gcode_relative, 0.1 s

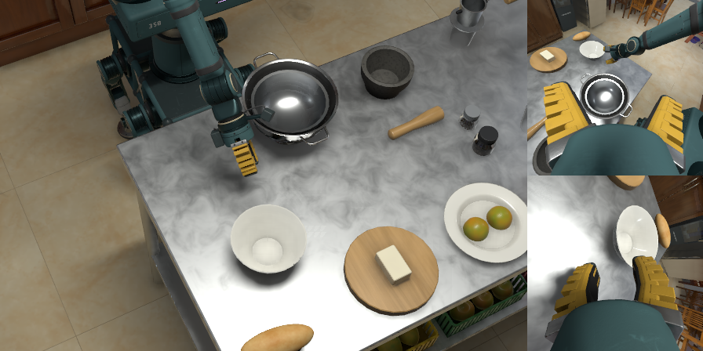R 730 -114 142, 71 6 -71, 67 -40 63, 47. L 501 173 410, 47 -73 -50, -84 -55 1, 87. Camera 1580 -590 1695, -45 27 -85, 46 89 4

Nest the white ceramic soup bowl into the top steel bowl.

T1 G91 G1 X2.8 Y-0.9 Z-2.8 A-0.7 B-0.9 C0.4 S45.6
T2 G91 G1 X0.0 Y0.1 Z0.0 A0.0 B0.0 C0.0 S87.0
